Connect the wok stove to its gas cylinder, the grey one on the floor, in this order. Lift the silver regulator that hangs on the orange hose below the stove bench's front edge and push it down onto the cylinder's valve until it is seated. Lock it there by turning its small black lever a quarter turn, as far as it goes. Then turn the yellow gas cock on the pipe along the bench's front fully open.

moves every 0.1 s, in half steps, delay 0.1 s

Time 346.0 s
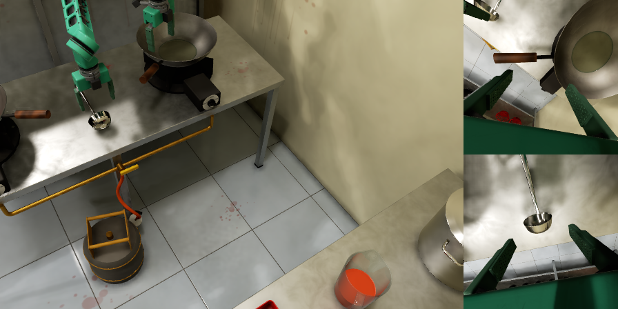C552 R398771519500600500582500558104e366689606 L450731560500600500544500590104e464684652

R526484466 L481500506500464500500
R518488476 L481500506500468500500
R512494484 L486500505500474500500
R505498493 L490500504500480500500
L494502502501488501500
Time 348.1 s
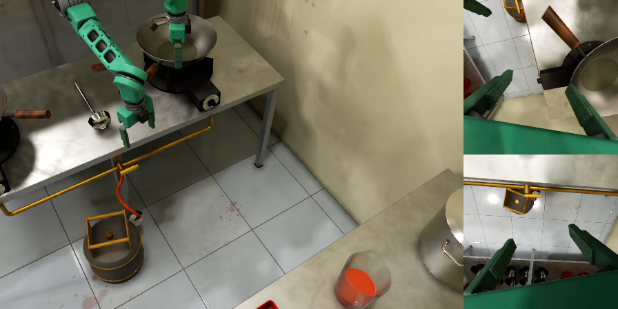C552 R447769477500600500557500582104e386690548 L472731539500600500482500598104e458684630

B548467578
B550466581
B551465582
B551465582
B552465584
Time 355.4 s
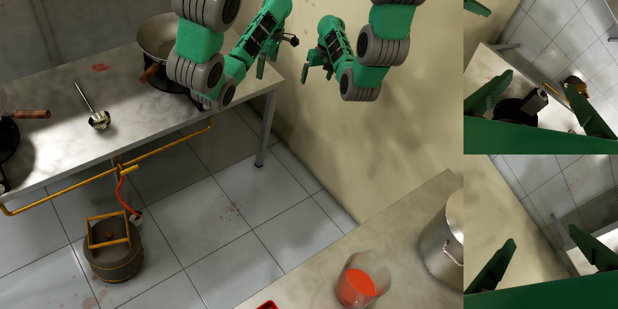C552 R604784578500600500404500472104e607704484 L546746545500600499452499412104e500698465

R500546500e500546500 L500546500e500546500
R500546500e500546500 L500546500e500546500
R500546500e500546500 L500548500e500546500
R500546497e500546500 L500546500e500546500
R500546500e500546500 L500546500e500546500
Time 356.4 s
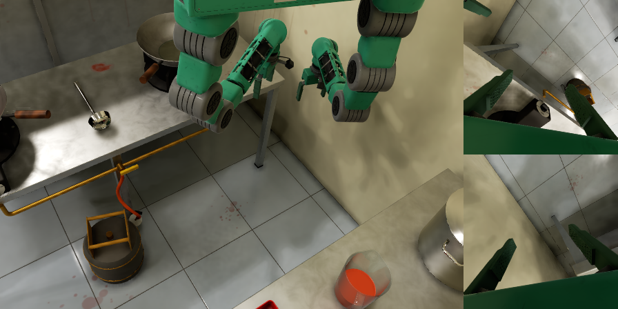C552 R604807577500600500404500472104e607727484 L546769545500600499452500412104e500721465

R500544500e500546500 L500546500e500546500
R500546500e500546500 L500546500e500546500
R500546500e500546500 L500546500e500546500
R500546500e500546500 L500546500e500546500
R500546500e500546500 L500546500e500546500
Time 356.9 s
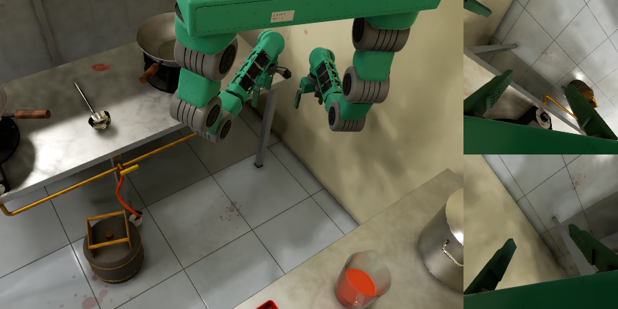C552 R604817577500600500404500472104e607738484 L546780545500600499452499412104e500732465

R500548500e500546500 L500546500e500546500
R500546500e500546500 L500544500e500546500
R500542500e500544500 L500542500e500544500
R500544500e500544500 L500546500e500544500
R500544500e500544500 L500546500e500544500
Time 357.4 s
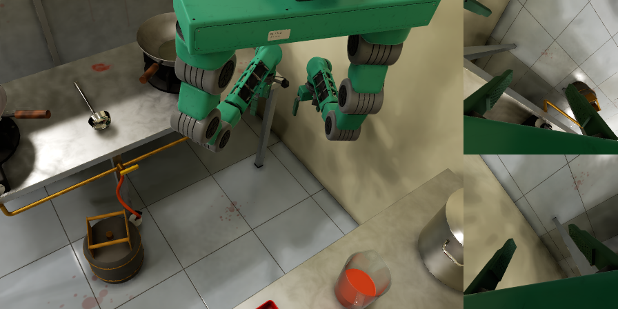C552 R604829577500600500404500472104e607749484 L546791545500600499452500412104e500743465

R500544500e500544500 L499544499e500544500
R500542500e500544500 L500540500e500544500
R500544500e500544500 L500544500e500544500
R500546500e500544500 L500546500e500544500
R500542500e500544500 L500544500e500544500
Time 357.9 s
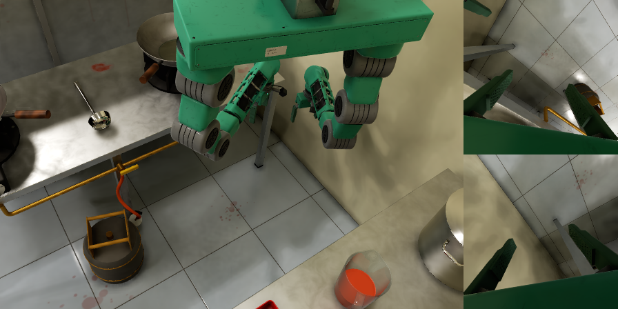C552 R604840577500600500404500472104e607760484 L546802545500600499452499412104e500754464

R500546500e500544500 L500546500e500544500
R500542500e500544500 L500542500e500544500
R500544500e500544500 L500542500e500544500
R500544500e500544500 L500544500e500544500
R499546499e500544500 L500546500e500544500
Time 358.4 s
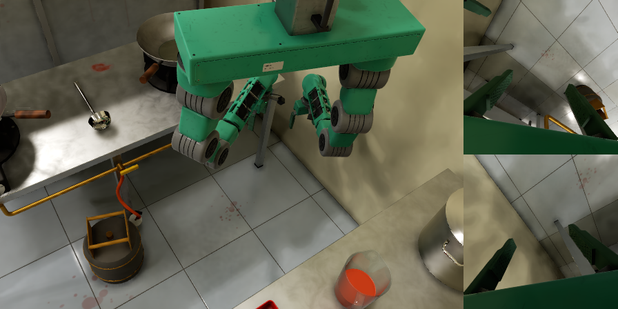C552 R604851577500600500404500472104e607771484 L546813545500600499452500412104e500765465

R500542500e500544500 L500542500e500544500
R500544500e500544500 L500544500e500544500
R500544500e500544500 L500544500e500544500
R500542500e500544500 L500544500e500544500
R500538500e500544497 L500538500e500544500
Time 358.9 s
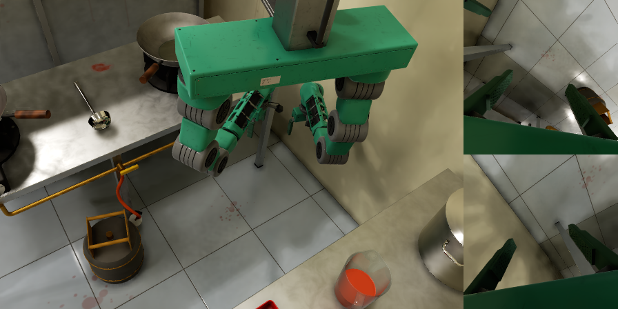C552 R604862577500600500404500472104e607782484 L546824545500600499452499412104e500776465

R500532500e500544497 L500532500e501542501
R500526500e500536497 L500526500e501534501
R500518500e500524500 L500520500e500522500
R500512500e500510500 L500510500e500510500
hold
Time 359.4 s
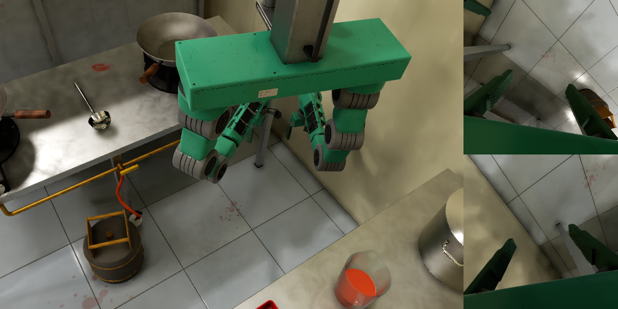C552 R604868577500600500404500472104e607790484 L546830545500600499452499412104e500783465

hold
hold
hold
R500508500e500508500 L500510500e500510500
R500524500e500524500 L500524500e500524500
R500538500e500538500 L500540500e500538500
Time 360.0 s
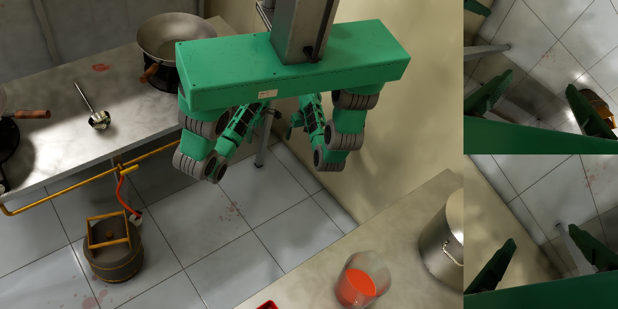C552 R604870577500600500404500472104e607791484 L546832545500600499452500412104e500785465

R500542500e500544500 L500544500e500542500
R500534500e500538500 L500536500e500538500
R500520500 L500518500
hold
hold
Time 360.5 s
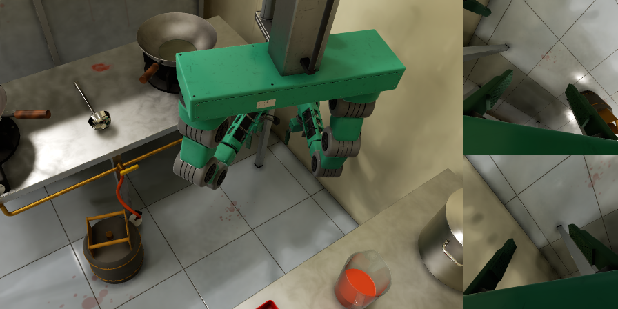C552 R604877577500600500404500472104e607798484 L546839545500600499452500412104e500792465

hold
hold
L480512486503494503460
L456526472504486507460
L432540453505478512460
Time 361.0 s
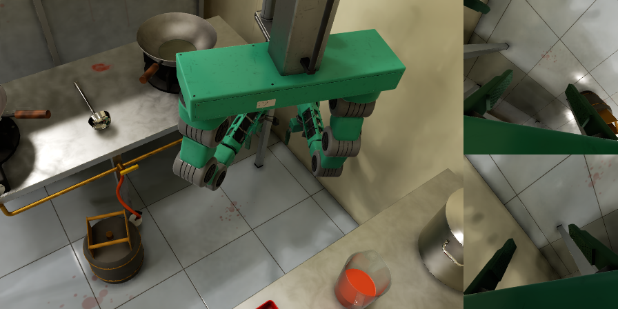C552 R604877578500600500404500472104e607798484 L542841543498600501456500410104e497793461

L418548444506472513500
L412552439508470515500
L410550441509470516460
L410550441509470516460
L411552442508470515460
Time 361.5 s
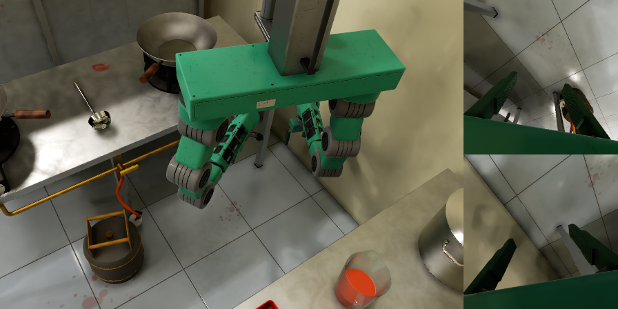C552 R604877577500600500404500472104e607798484 L521853529485599505479502402077e487793441

L412552439508472515467
L412550439509472516500
L412550439509470516500
L412550439508470515500
L412550439508470515500
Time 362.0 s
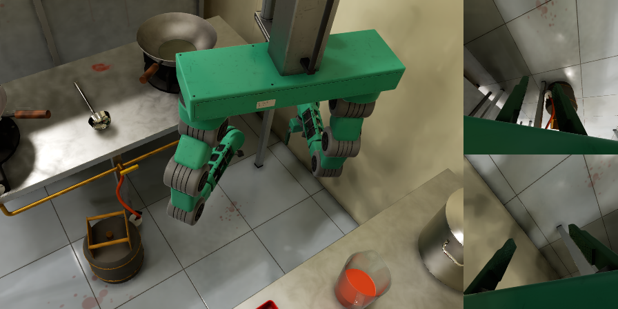C552 R604877577500600500404500472104e607798484 L499866514472596507504508400044e482788424

L412548439509472516500
L412550437509472516500
L412550437509470516500
L412550439509470516500
L413550444509470516500
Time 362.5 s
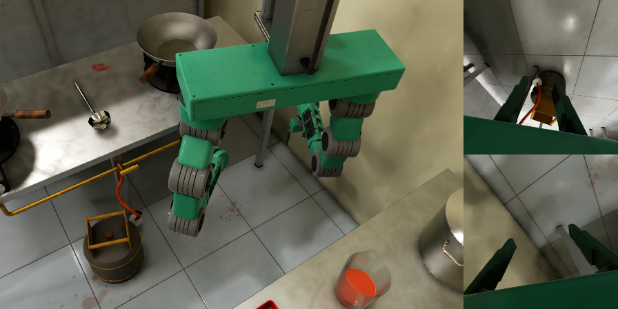C552 R604877577500600500404500472104e607798484 L476878499458591504527517405044e485784412

L412552452508472515500
L412552461509474513500
L413554471508478512500
L415558479506480510500
L414558491505482512500
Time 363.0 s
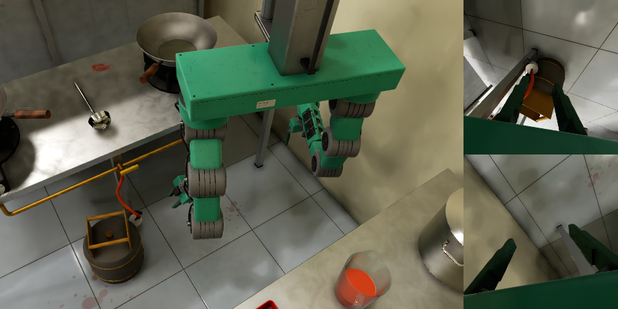C552 R604877577500600500404500472104e607798484 L455892490449586500545526415044e503786413

L412560498504484510500
L410562505505484509500
L413560505505484509500
L422554505505486509500
L433546503504488507500
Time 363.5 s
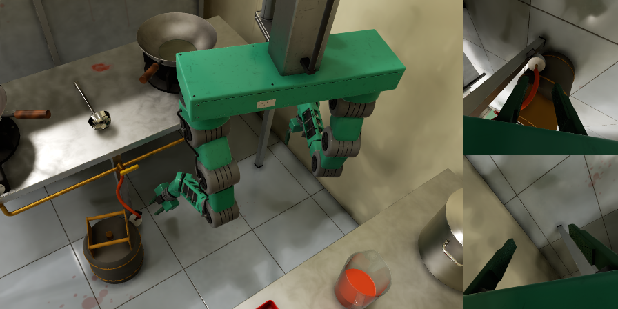C552 R604877578500600500404500472104e607798484 L434907490443582496554533423044e509794432

L449536503502490506500
L463524503501492504500
L479512503
hold
hold
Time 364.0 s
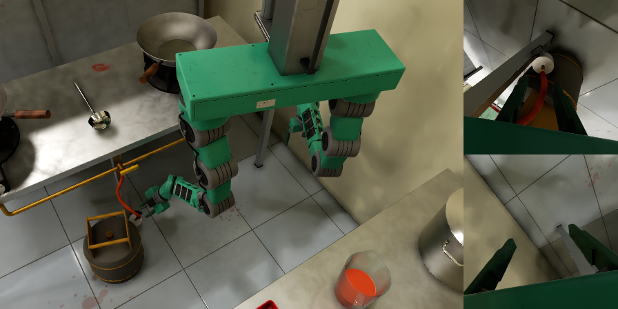C552 R604877578500600500404500472104e607798484 L426912491441580494557536426044e506797440

hold
L490514498500500500490
L479528497
L469542495
L463546495
